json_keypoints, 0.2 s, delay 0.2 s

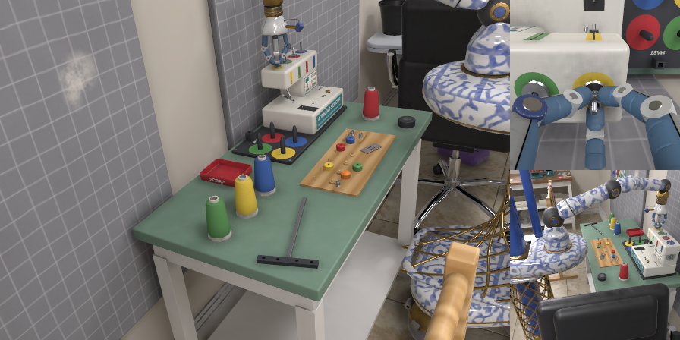R 698 106 983, 0 0 -100, 49 87 1, 8, tips 0 -12 146, 10 6 146, -10 6 146. Base. Camera -97 1457 1470, 49 -71 -50, -85 -52 -10
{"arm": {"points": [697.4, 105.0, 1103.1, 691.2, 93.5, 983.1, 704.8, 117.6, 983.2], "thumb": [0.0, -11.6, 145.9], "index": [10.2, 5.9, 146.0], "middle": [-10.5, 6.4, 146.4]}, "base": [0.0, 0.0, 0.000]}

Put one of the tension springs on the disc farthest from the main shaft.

{"arm": {"points": [697.6, 105.1, 1101.8, 691.2, 93.3, 981.8, 705.1, 117.9, 981.9], "thumb": [0.0, -12.7, 146.0], "index": [11.3, 6.0, 146.0], "middle": [-11.5, 6.4, 146.4]}, "base": [0.0, 0.1, 0.000]}
